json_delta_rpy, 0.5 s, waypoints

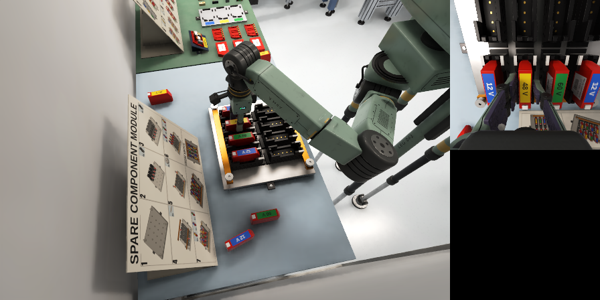R 686 -1 951, 0 1 -100, 1 100 1, 29. Base. Camera 805 451 1596, -8 -48 -87, -98 19 -2

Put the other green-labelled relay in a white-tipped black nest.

{"arm": {"position": {"x": -2.5, "y": 53.2, "z": 45.9}, "rotation": {"roll": 0.1, "pitch": 0.1, "yaw": 0.0}, "grip": 0.29}}
